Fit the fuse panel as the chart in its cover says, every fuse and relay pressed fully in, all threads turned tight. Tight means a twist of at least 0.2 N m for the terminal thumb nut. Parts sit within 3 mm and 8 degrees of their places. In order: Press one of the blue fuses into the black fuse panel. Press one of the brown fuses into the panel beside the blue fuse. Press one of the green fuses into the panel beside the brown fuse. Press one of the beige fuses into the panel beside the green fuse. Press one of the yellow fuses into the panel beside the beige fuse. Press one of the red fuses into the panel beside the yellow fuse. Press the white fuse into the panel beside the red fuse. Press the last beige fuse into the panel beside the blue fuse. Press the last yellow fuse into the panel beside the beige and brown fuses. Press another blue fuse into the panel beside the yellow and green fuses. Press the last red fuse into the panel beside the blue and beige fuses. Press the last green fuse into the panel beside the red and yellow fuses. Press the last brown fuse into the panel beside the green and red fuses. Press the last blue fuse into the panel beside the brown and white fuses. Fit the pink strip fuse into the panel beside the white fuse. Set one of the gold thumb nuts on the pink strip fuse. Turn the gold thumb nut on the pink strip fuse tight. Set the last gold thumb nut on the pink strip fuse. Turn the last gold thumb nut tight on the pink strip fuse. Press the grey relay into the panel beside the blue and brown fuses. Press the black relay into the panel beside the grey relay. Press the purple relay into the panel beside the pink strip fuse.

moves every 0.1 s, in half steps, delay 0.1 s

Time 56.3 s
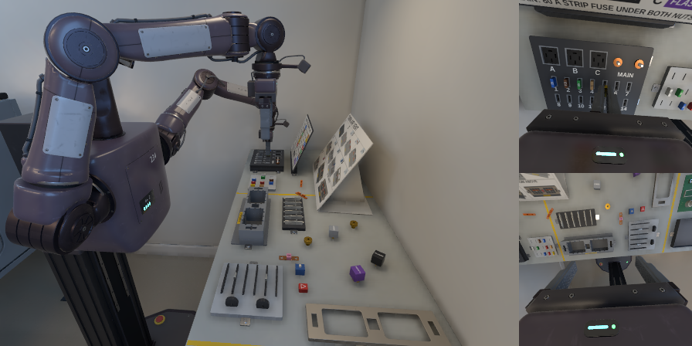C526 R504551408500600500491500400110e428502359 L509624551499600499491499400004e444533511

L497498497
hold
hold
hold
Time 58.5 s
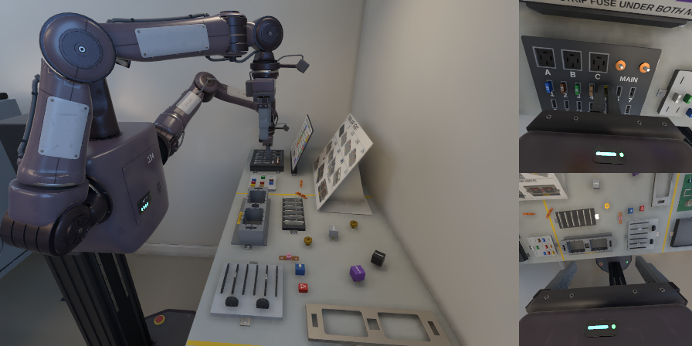C526 R503551407500600500491500400110e429502359 L509628551500600501491501400004e446536512

hold
L496514499500500500500
L496502499500500500510
L496498499
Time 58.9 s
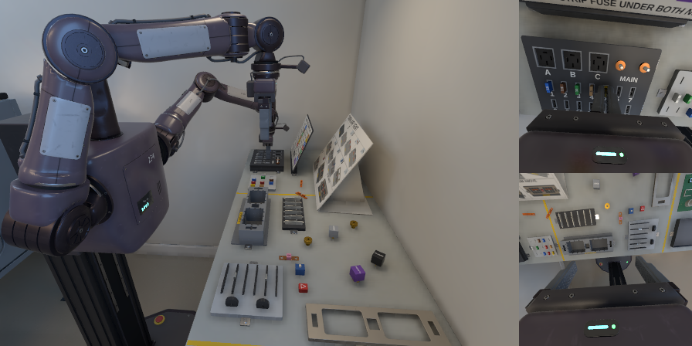C526 R504551408500600500491500400110e429502359 L509628551500600501491501400004e446536512

hold
hold
hold
L496496496
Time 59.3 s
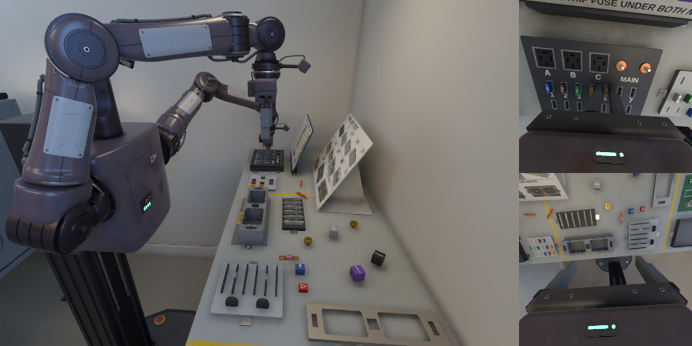C526 R504551408500600500491500400110e428502359 L509628551500600500491500400014e445535512

hold
hold
hold
hold
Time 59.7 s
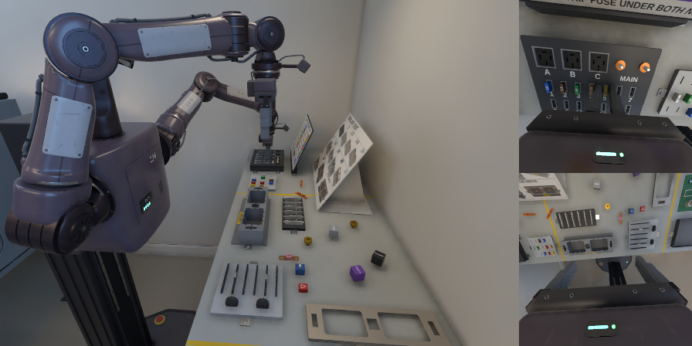C526 R504551408500600500491500400110e428502359 L509628551500600501491501400014e445535512

L497480494
L496464487
L492468455
L486482421e467478498
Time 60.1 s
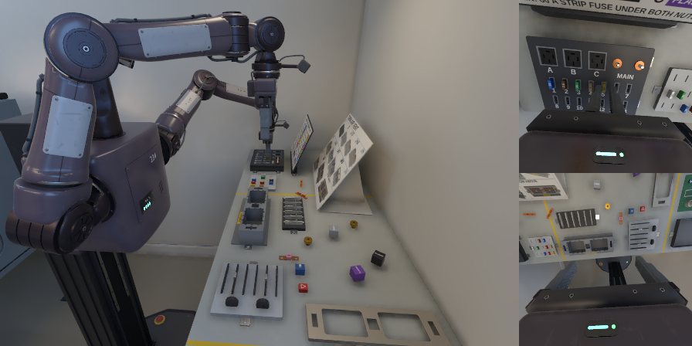C526 R504551408500600500491500400110e428501359 L509623547500600501491501400014e442532512

L482492402e465482501
L481496395e467490504
L482498394e475496506
L483498395e483496503
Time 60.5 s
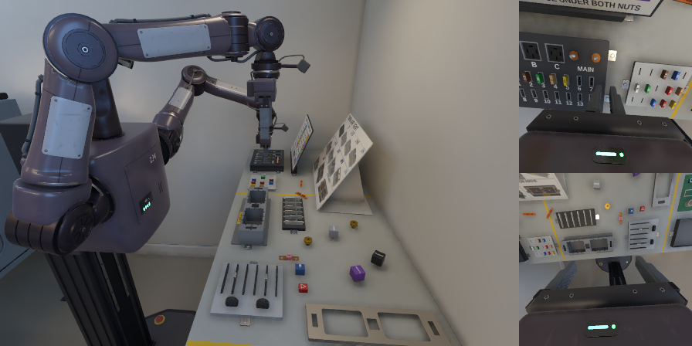C526 R504551408500600500491500400110e428502359 L506622528500600501491501400014e435529512

L483500395
L482500394497500500500
L483498395
L483502404
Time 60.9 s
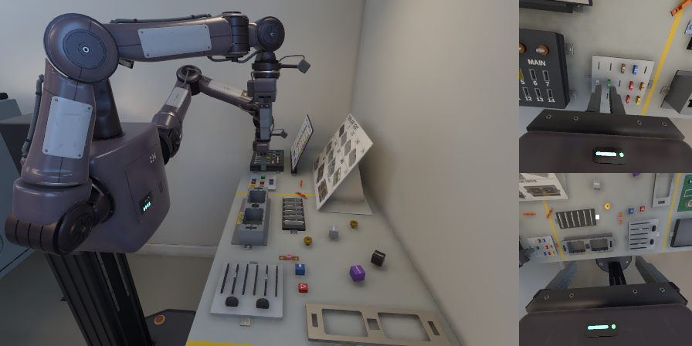C526 R504551408500600500491500400110e428502359 L503623505500600500491500400014e431529513

L486520432
L492538463
L497544486
L497538497
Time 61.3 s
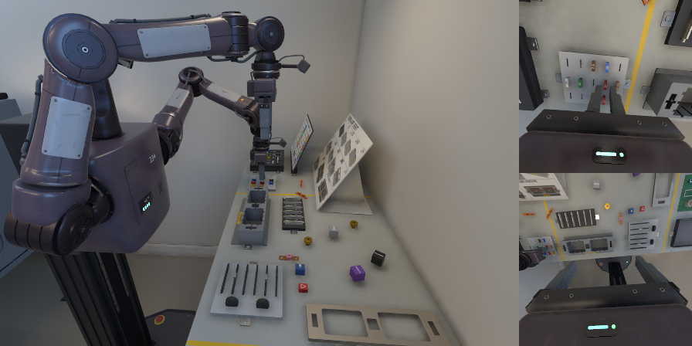C526 R504551408500600500491500400110e428502359 L501628492500600500491500400014e433531514

L497520500
hold
L497498497
hold
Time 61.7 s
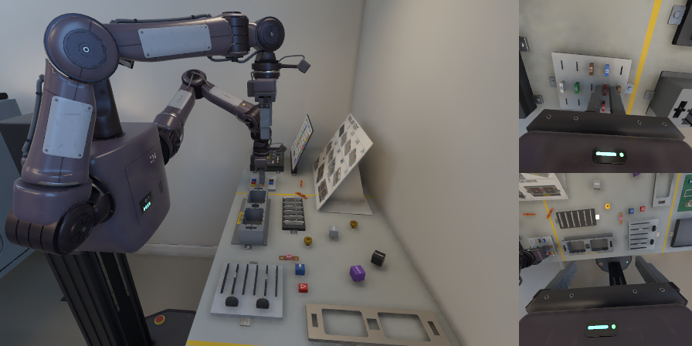C526 R504551408500600500491500400110e428502359 L501632492500600500491500400014e435533515

hold
hold
L499500501
hold
L500498500
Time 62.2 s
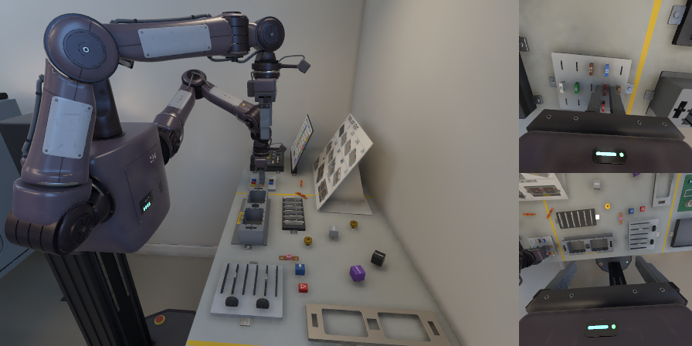C526 R504551408500600500491500400110e428502359 L501633492500600500491500400014e435533515

hold
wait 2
L496498499500500500486
hold
hold
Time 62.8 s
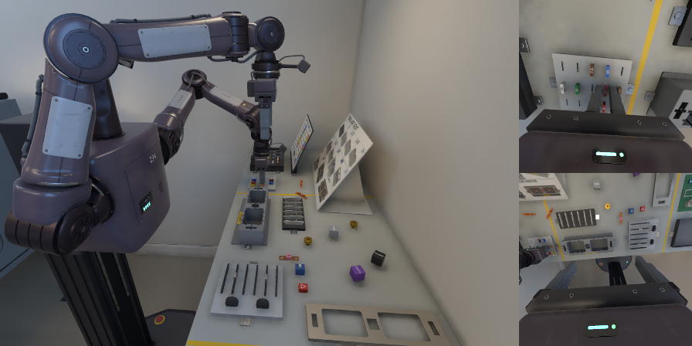C526 R504551408500600500491500400110e428502359 L501633493500600500491500400014e435533515

L499498499
hold
hold
L499488499
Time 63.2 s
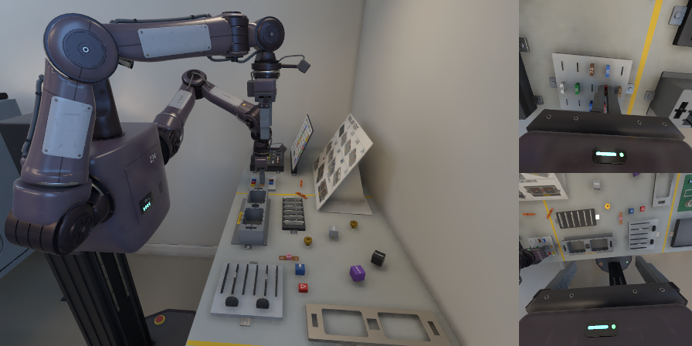C526 R504551408500600500491500400110e428502359 L501633493500600500491500400004e435533515

L499470499
L499452507e489476489
L501440524
L505448551
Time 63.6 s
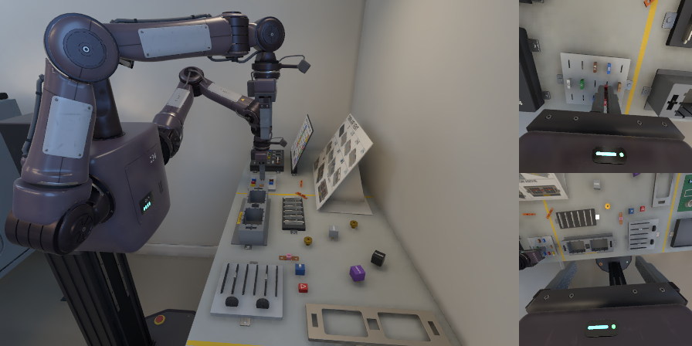C526 R504551408500600500491500400110e428502359 L501625494500600500491500400004e433530514

L510474581
L512494600
L512500603
L512500603
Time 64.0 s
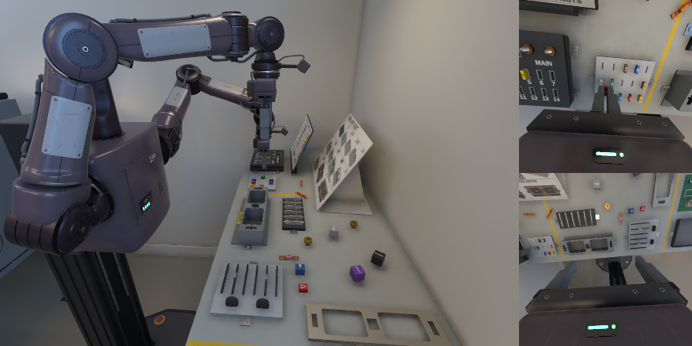C526 R504551408500600500491500400110e428502359 L504620513500600499491499400004e431528513

L511498602503500500500
L512496600
L514498596
L510506578
